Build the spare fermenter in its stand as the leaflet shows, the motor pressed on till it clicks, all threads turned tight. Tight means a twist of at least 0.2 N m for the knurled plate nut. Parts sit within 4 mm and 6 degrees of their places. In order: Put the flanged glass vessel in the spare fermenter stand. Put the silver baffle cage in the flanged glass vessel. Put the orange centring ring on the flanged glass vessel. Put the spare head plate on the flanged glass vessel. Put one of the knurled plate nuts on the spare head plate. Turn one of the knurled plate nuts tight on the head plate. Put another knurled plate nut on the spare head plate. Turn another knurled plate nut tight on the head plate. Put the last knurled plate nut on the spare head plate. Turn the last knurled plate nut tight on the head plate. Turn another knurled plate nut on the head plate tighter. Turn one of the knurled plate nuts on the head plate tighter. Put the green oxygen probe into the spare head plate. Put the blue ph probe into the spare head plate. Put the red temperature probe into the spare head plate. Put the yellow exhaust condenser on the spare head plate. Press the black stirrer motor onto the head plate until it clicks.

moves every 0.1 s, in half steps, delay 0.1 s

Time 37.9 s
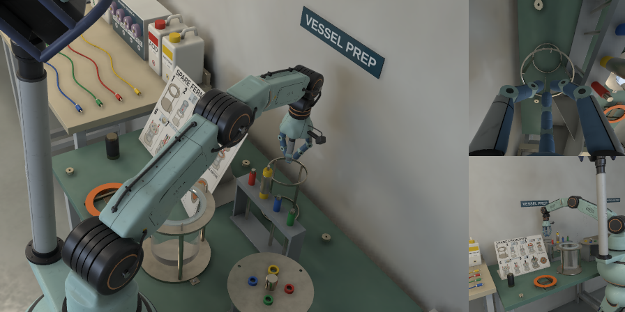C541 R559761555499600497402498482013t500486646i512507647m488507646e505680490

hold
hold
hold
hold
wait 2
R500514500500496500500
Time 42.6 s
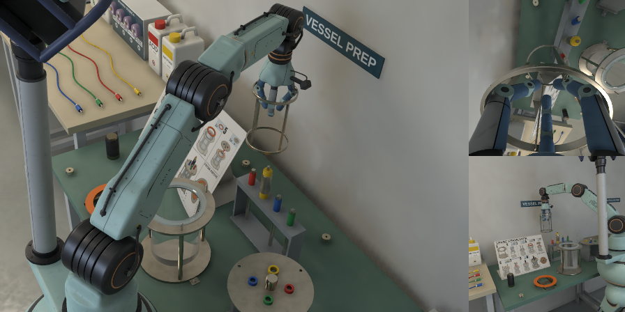C541 R537717554500600498405499469025t500480646i518510646m482510647e490657482

R402500466
R404502458t500497501i502501501m499502500
R407502451
R413502446i502502501
R417502439t500497501i502502500
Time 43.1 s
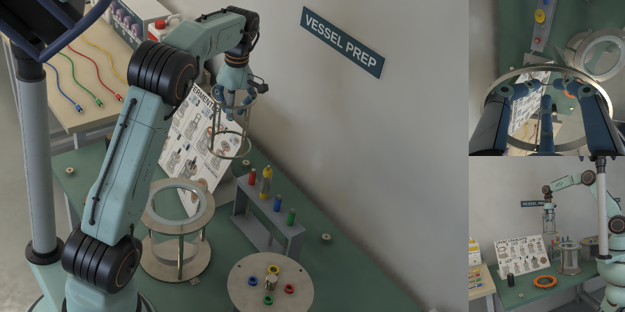C541 R510717543500600498405500469025t500480646i518510647m482510647e474640467

R423502431
R428502422m498502500
R433504417
R442508416
R449516416
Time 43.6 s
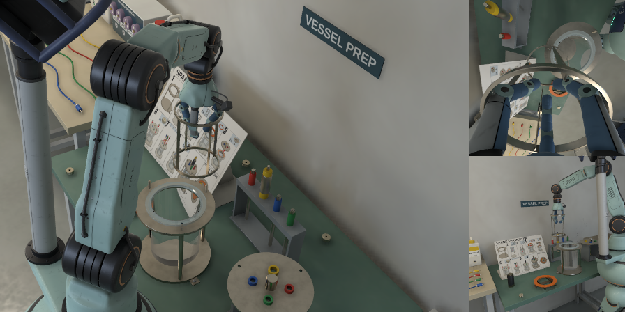C541 R489718523501600498405500469025t500479647i517510646m483510646e462630446

R459534422t500498500m497502501
R470550434499498502500i503503501m496503501
R483552462
R496544488
R501526498i504503501
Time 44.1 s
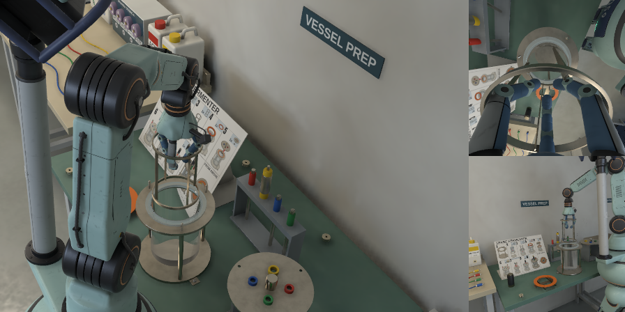C541 R479728504500600499405500468025t500479647i518510647m483510646e457627431

hold
R500498500m496503501
hold
hold
Rm495503501
hold
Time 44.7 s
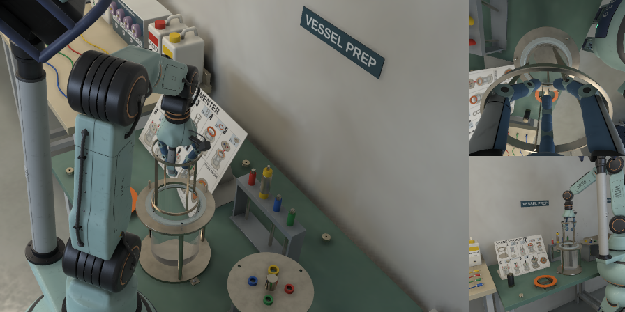C541 R479732504500600498405499468025t500479647i518510647m482510646e458627433

hold
R500510500501500498500i504502500
R502522501503500499500
R502524501503500499500
R500520500t500497500i505503501
R500518500
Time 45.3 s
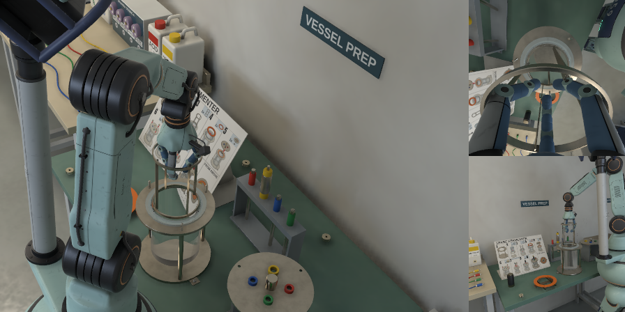C541 R480736504501600499405500468025t500479647i517510646m482510646e458627434

R500514500i506503501
R500508500t500496501
Rt500495501i506503501m495503501
hold
Rt500495501
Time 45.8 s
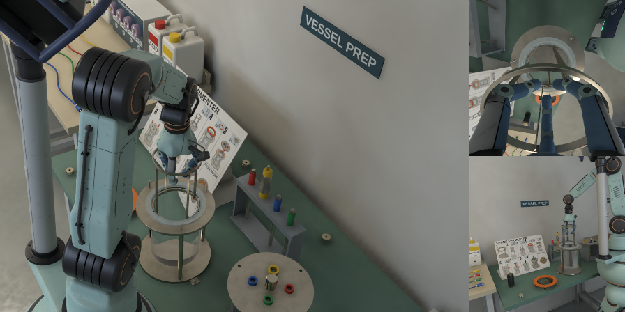C541 R480739504501600499405501468026t500479646i518510647m482510647e459628436

Ri507504502
Rm494503501
Rt500495501
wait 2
R500518500
R500540500
R500562500
R502576501
R500584500
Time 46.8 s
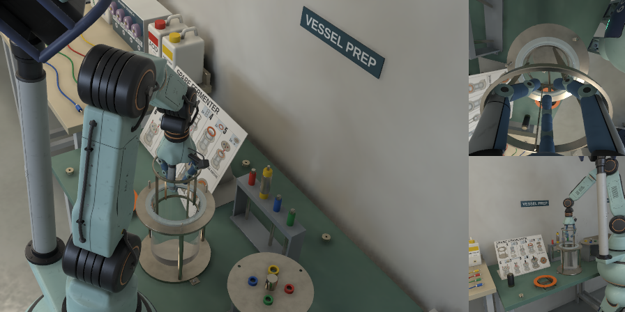C541 R480747504501600499405500468026t500479647i518510647m482510647e461629441

R499582502
R500584500i506504500
R500582500
R500572500
R500558500m493503501
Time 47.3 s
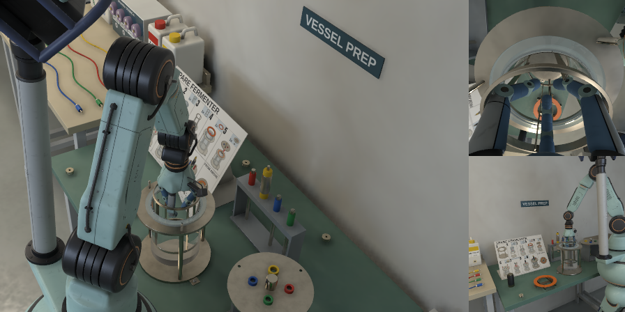C541 R480771504501600499405500468025t500479647i517510646m482510647e467635460

R498542499
R498530499i507504502
R500514500
Ri507504502
Rt500499500i502501500m499500500
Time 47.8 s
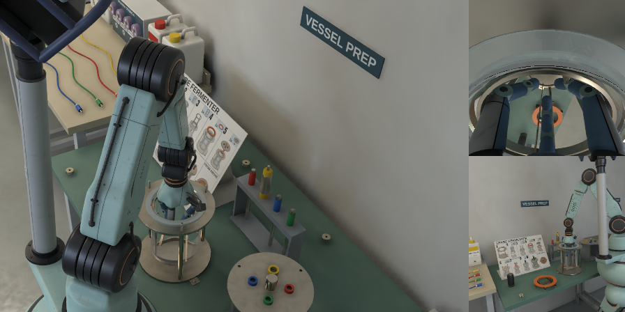C541 R479781504501600499405500468030t500477647i520512647m480512647e470640469

Rt500507498i492495497m508496497
Rt500514494i482490491m518490491
Rt500528484i467481476m533481476
Rt500536472i460477457m540477457
Rt500494506i507504507m493505507
hold
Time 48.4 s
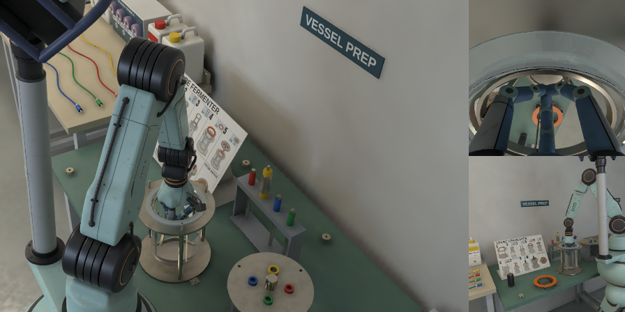C541 R479781504501600499405500468000t500493640i505502639m495502638e470640469

Rt500493506
R500496500t500512493i484491490m515492490
R500478500t500499500i502501501m499501501
R500460500
R501468498m494504504
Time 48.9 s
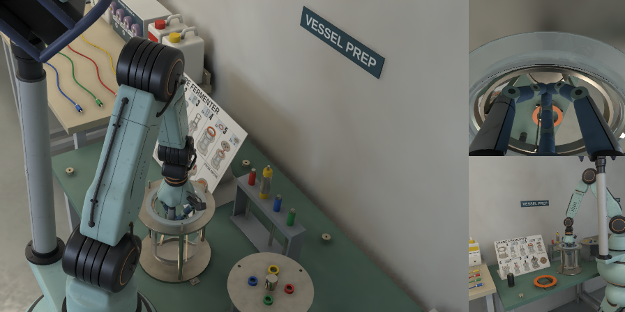C541 R479779505501600499405500468000t500491644i506503643m494503643e470639467

hold
R500500500
hold
R500502500
R501502503
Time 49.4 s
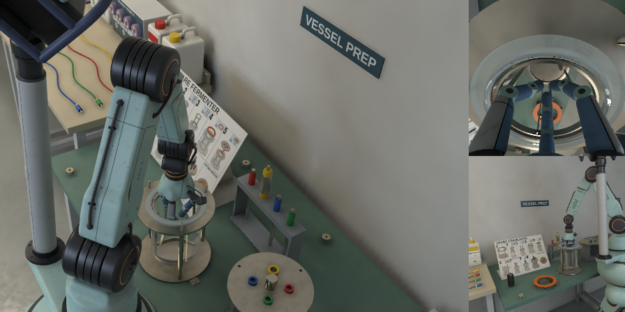C541 R480775504501600499405500468013t500485646i513507647m488507647e468637464

R501474503
R500434500
R499412497
R499408497
R500422500
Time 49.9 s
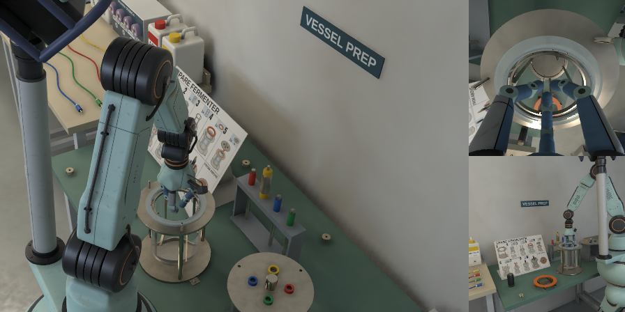C541 R480764504501600500405501468013t500485646i513507647m488507647e465632454

R499444502
R499470502
R500490500
hold
hold
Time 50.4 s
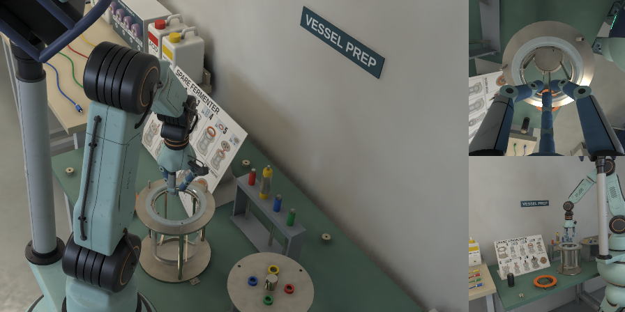C541 R480751505501600499405501468013t500485646i513507647m488507647e461629444

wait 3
Rt500498501i501502501m498501501
Rt500480505i517511505m482510505
Rt500445503i547528503m453527503
Rt500424490i570540489m430540489
Rt500428477i567538477m433539477
